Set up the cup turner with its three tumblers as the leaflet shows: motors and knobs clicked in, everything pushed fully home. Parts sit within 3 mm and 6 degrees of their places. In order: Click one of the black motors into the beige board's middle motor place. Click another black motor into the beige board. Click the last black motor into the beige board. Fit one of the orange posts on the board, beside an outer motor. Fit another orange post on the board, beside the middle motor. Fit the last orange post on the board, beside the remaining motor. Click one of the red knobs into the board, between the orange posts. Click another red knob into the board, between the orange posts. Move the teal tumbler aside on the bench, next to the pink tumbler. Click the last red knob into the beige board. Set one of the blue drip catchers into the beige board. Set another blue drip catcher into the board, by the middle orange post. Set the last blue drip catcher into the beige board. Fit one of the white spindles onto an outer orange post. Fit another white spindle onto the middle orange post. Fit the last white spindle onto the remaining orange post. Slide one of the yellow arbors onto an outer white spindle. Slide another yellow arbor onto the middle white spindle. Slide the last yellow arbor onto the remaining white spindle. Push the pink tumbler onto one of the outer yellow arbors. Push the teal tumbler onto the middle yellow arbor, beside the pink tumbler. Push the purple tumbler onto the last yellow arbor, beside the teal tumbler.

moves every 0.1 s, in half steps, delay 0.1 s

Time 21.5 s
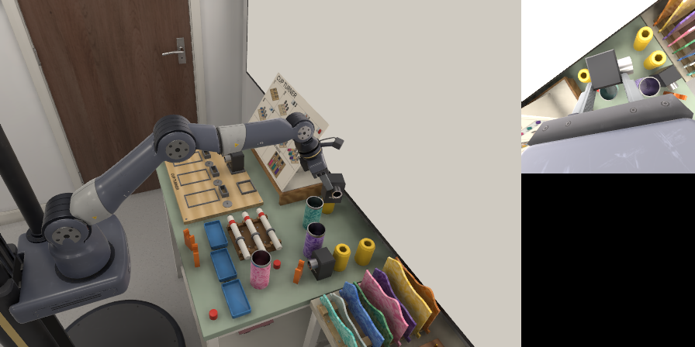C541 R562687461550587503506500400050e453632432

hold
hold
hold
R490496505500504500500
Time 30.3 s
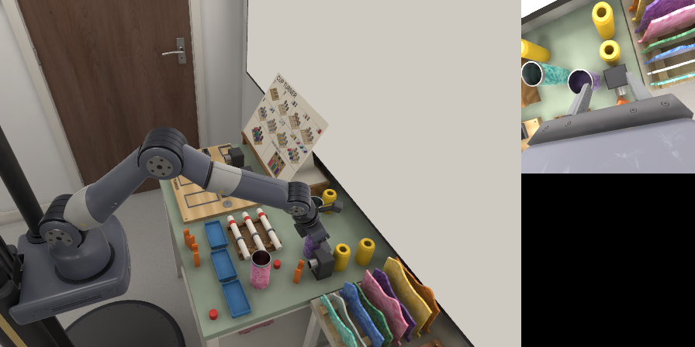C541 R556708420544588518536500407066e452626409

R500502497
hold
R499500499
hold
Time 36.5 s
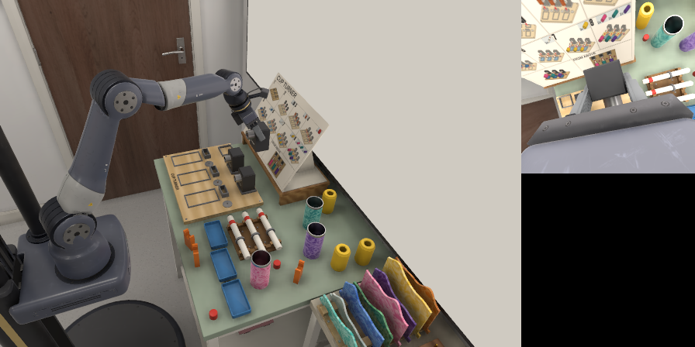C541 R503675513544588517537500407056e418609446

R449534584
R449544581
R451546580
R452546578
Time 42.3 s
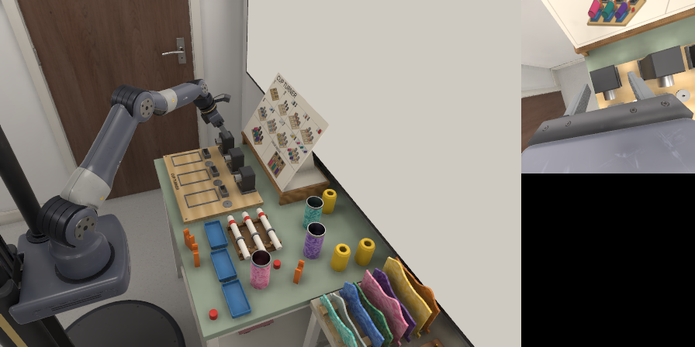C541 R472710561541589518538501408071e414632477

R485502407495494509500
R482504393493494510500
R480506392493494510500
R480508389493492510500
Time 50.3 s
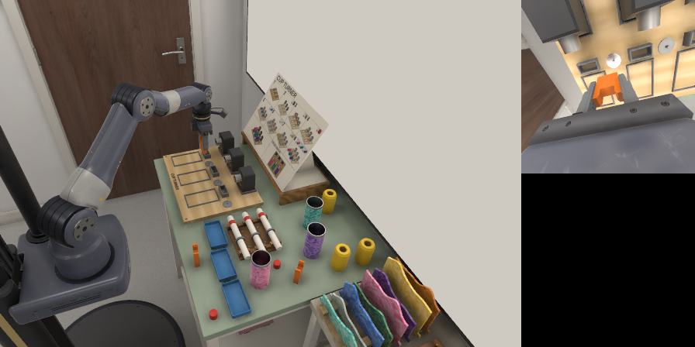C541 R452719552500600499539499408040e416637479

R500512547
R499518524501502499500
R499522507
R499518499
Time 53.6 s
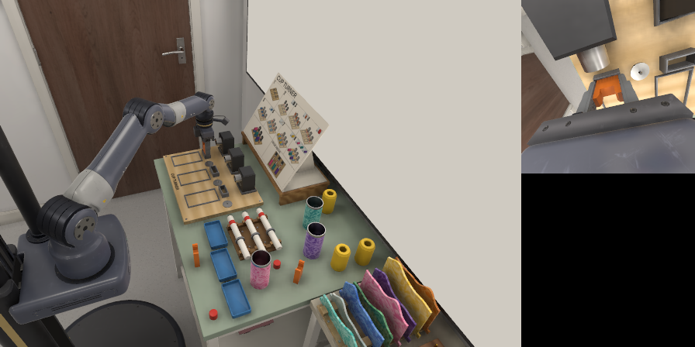C541 R452733559500600501537501407040e418649485

hold
hold
hold
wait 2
R499496499
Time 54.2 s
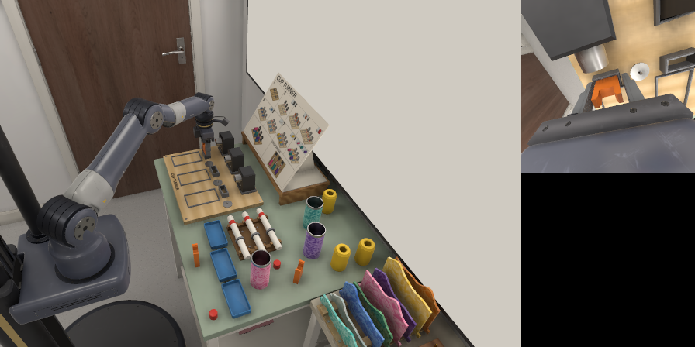C541 R452734559500600501537500407060e418649485

hold
hold
R499486499
R500470497
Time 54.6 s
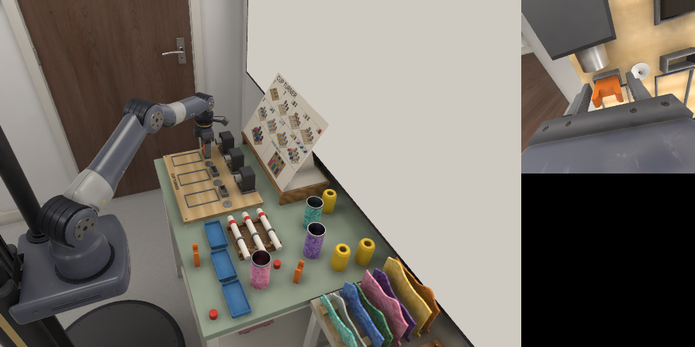C541 R452733559500600501537501407065e418649485

R500450494
R500430489
R500430473500502500500
R501452452
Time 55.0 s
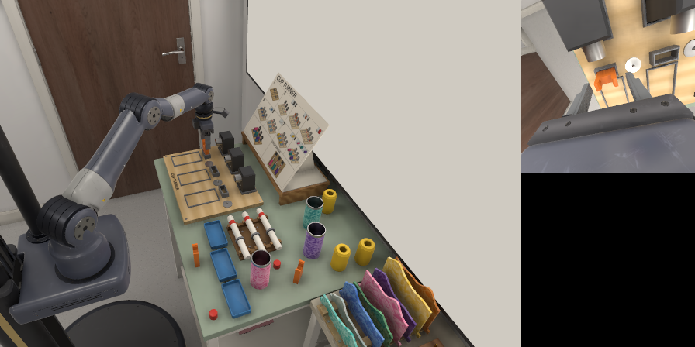C541 R452720556500600501537501407065e417641482

R504472430500502500500
R505476409500504500500
R505478398499504501500
R506478394499504501500
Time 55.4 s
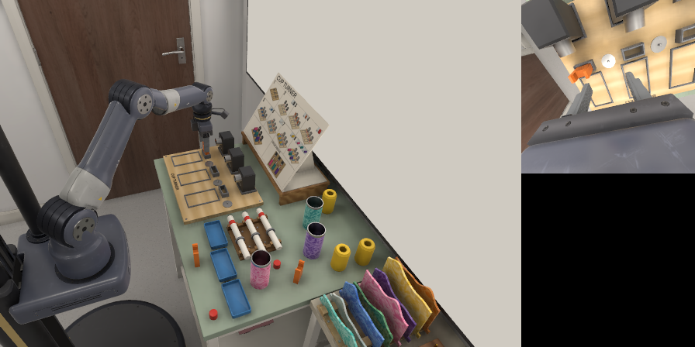C541 R453715538500600501535501406065e415624469

R506478394500504500500
R506480396500504500500
R507484392499504499500
R507488392499506499500
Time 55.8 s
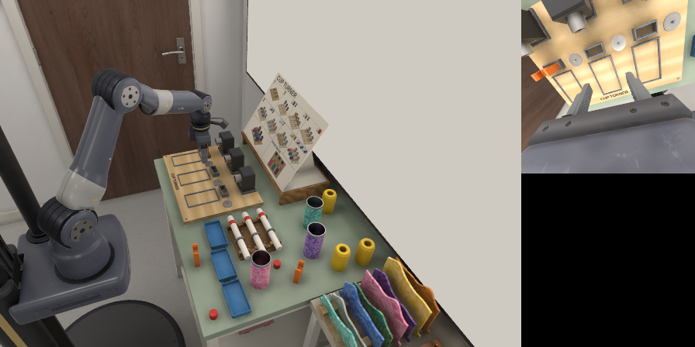C541 R455711515500600501532501405065e413611454

R506492394
R506498394499504501500
R507500392499506501500
R506500391
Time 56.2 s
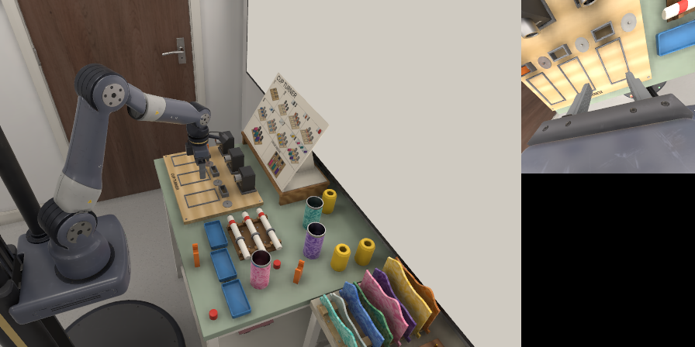C541 R456711491500600501528501404065e410603440

R506500394500504500500
R507502392500504500500
R506506394499504499500
R507512392499506499500
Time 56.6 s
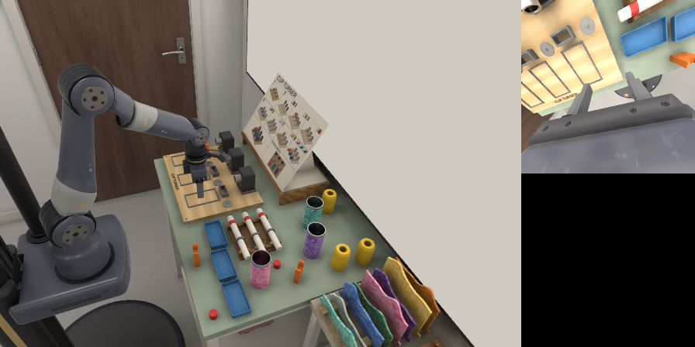C541 R458712468500600501525501403065e407599429

R507516395
R506520394499504501500
R506520394499504501500
R509520394499504499500
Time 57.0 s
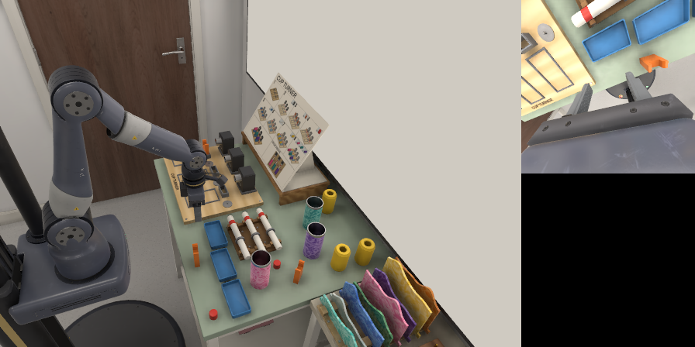C541 R459716445500600501522501402065e406597420

R508520403499504499500
R504518414499504499500
R505518433
R504518457497502500500
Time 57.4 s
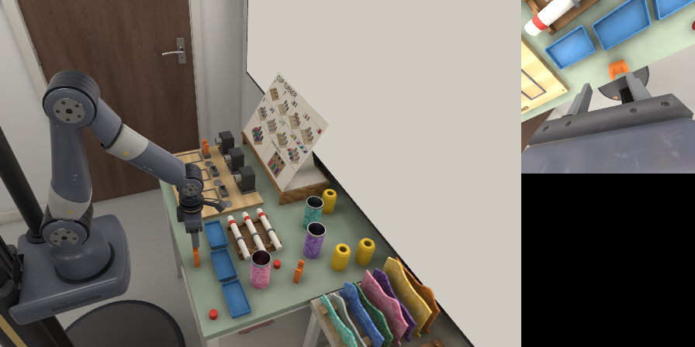C541 R460720426501600501519501402065e408597415

R502518477499502501500
R501516490
R500512497
R500506500
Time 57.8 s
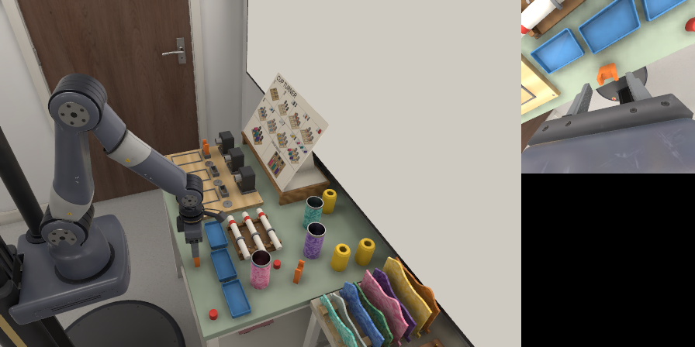C541 R461724423500600501518501402065e411598414

hold
R500500500
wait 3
R500500500
hold
R500500500
R500500500
hold
R500500500
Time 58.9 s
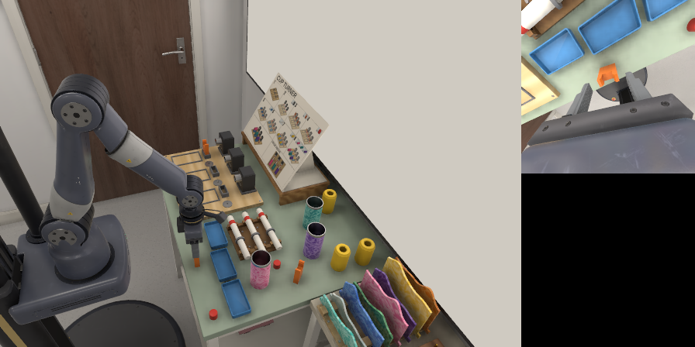C541 R461724424500600501518501402065e411598415

hold
R500504500499498499500
R499510499499494499500
R499520499500494500500
R499530499500494500500
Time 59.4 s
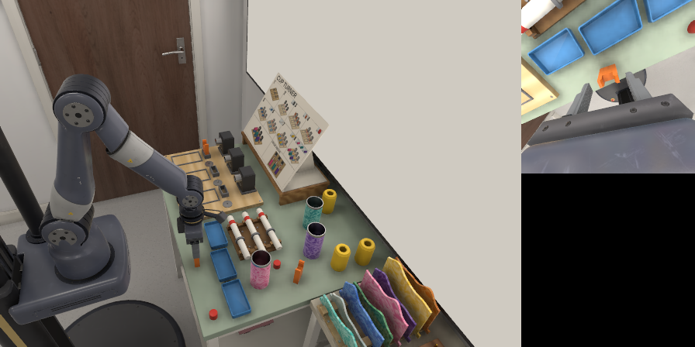C541 R461726424500600500521500402065e414599415

R500542500
R500550500
R499542499
R499528499
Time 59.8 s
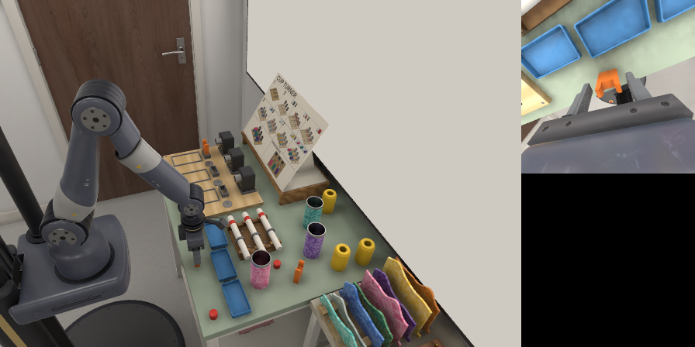C541 R461736424500600500523500403065e423603417

R499514499
hold
hold
hold
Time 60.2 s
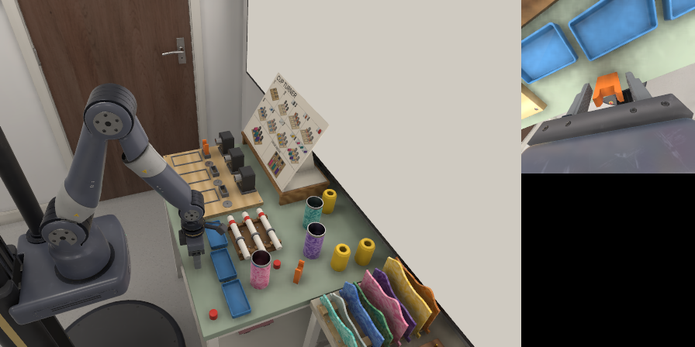C541 R461738424500600500523500403065e424604417

R500498500500500500460
R500498500500500500460
R499500499500500500460
R499500499500500500460
R499500499500500500460
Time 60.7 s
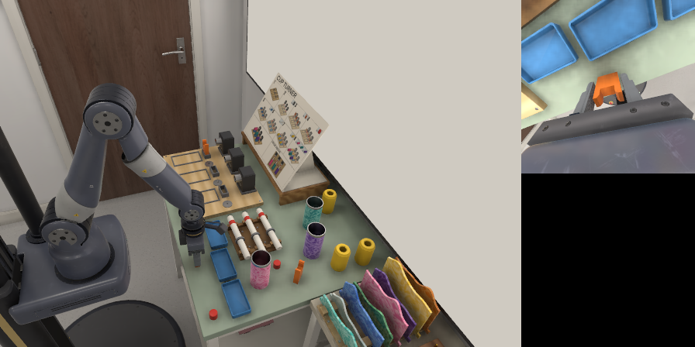C541 R461738424500600500523500403040e424604417

R500500500501500499490
R500494500500500500490
R501486499500500500490
R500478506
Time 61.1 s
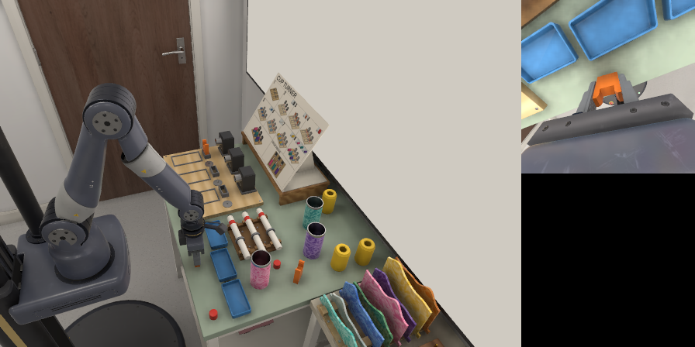C541 R461738424500600500523500403040e423604417

R499474516
R500476535500498500500
R501484558
R502488581500496500500
